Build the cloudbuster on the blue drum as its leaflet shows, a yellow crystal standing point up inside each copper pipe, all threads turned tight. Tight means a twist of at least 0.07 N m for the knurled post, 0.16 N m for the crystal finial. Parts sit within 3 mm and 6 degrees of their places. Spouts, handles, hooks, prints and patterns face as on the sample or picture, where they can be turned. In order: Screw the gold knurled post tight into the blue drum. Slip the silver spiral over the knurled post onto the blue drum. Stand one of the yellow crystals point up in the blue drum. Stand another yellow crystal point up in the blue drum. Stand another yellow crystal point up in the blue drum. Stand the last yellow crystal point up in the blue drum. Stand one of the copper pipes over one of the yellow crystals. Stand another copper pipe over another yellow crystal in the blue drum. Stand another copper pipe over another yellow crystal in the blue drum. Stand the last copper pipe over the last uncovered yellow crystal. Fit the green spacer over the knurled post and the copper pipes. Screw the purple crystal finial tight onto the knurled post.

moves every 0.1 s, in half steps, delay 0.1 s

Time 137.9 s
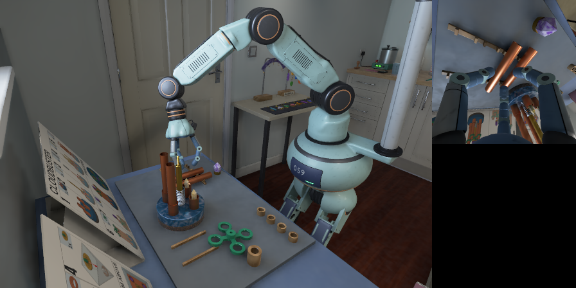C525 R476611444518593469552464422038t500473647i523514646m477514646e536504474

R503512495
R506524490
R507528488
R506526490
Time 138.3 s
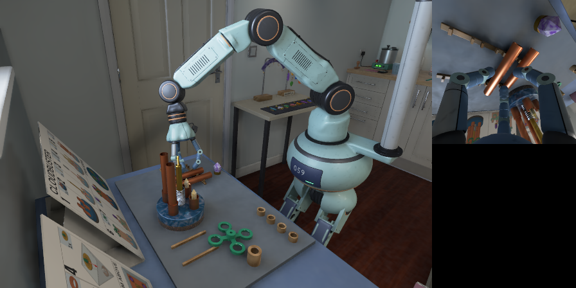C525 R477614443518593469552464422038t500473647i523514646m477514646e536504473

R505524491
R504520493500498500500
hold
hold
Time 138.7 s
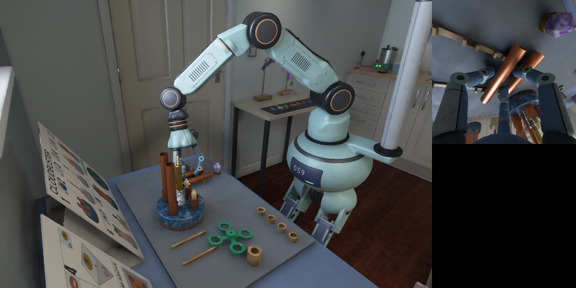C525 R478619441519593469552464423038t500473647i523514646m477514646e534507472

R500500500t500505500i497498500m504498500
hold
Rt500505500
Ri497498500m504498500
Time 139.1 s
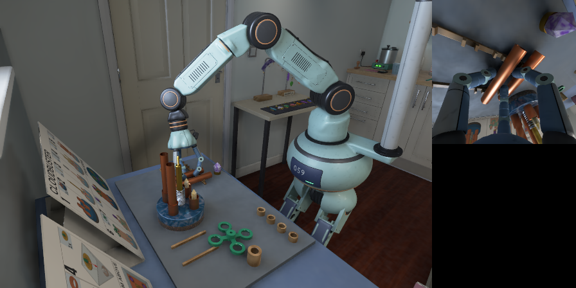C525 R478619441519593469552464423032t500476647i521512646m480512646e534507472

Rt500500499i497498500m504498500
R500500500i497498500m504497500
Ri496497500m499500500
Ri496497500
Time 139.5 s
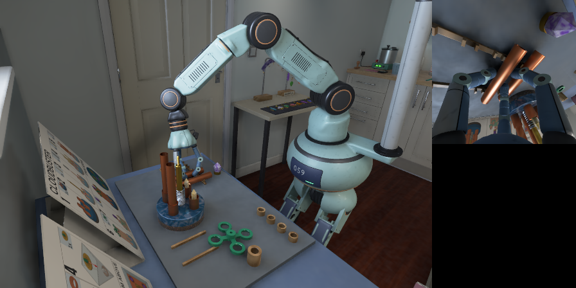C525 R478619441519593469552464423028t500476646i518511646m483511647e534507472

Rt500499500i496497500
Ri496497500
Rt500509497i489493494m512493495
Rt500519492i479487486m523486487
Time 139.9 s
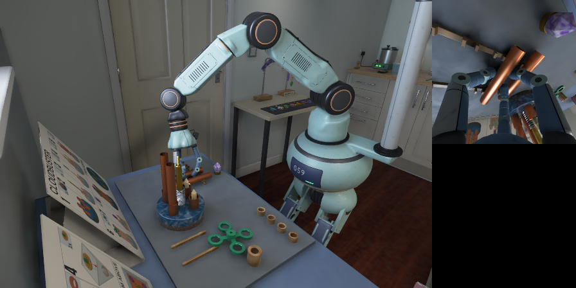C525 R478619441519593469552464423027t500475646i515509647m481511647e534507472

Rt500526487i472483477m530482479
Rt500525487i479483482m521485484
Rt500527486i484484486m516485488
Rt500525487i481485484m519486485
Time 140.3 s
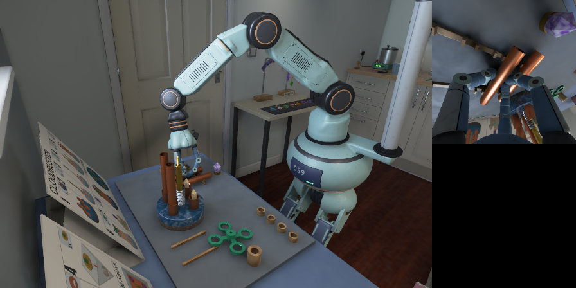C525 R478619441519593469552464423012t500477646i505507641m494507641e534507472

hold
R500496500
R500478500
R504458498504496500500
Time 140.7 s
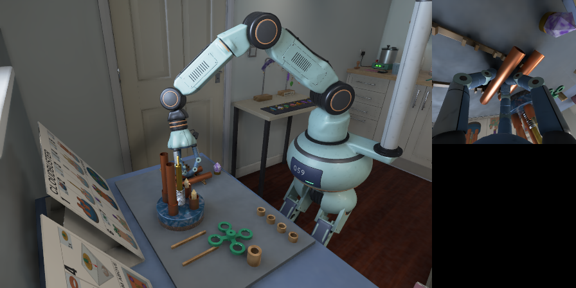C525 R478618441519593470552464423012t500477646i505508642m494507642e534507472

R517438487515478506500
R531426474528456511500
R539428465538442517500
R537436459544436520500
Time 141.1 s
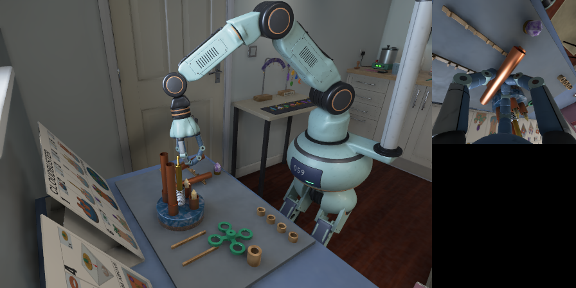C525 R482604438518598487570478432012t500477646i505508642m494507642e541500468

R532442456547434522500
R528450456549434523500
R521458455551434524500
R517466454551436524500
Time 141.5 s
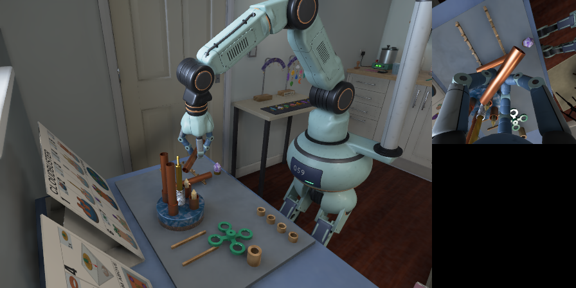C525 R488593430497596527596510473012t500477646i505508642m494507642e554493457

R511472453550438526500
R508476454551438527500
R505482455553440528500
R501484454552442530500
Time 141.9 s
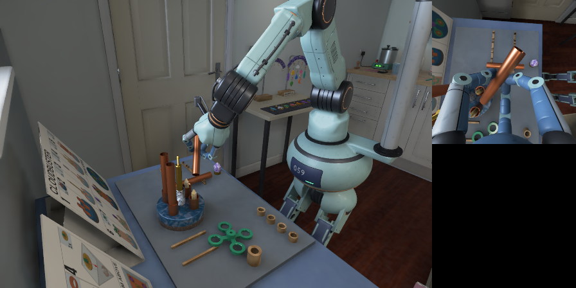C525 R490586421461577550592529527012t500477646i505508642m494507642e563493447

R499486453549440531500
R499486453549440531500
R499486453549438531500
R496486454547438531500
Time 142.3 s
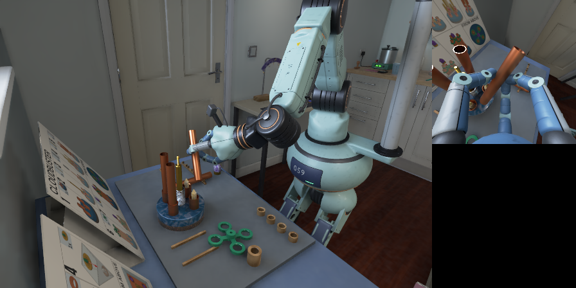C525 R488582410424544547561527574012t500477646i505508642m494507642e568495438

R498484455542440531500
R500482456538440531500
R503484458532444528500
R505490464527450522500
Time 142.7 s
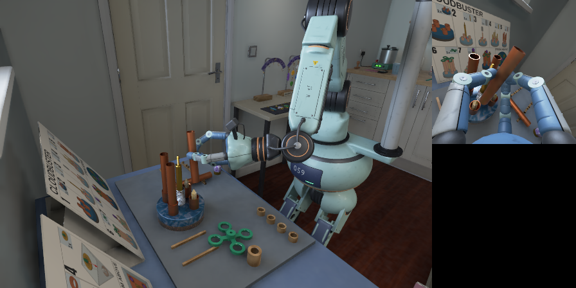C525 R488578400402514516517509598012t500477646i505508642m494507642e571497435

R504506477515470513500
R501518491506486506500
R499516497
hold
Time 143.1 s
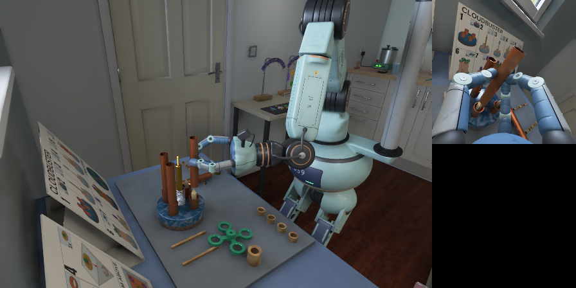C525 R488579395400505497497499600012t500477646i505508642m494507642e569498434

hold
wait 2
R497500501
R496504500
R496508500
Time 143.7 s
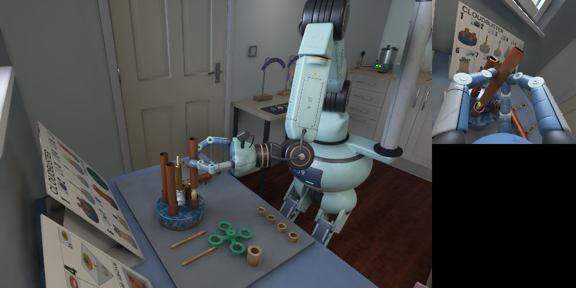C525 R488579395400505497497500600012t500477646i505508642m494507642e569499434

R498510499
R500512500
R500512500
R500512500
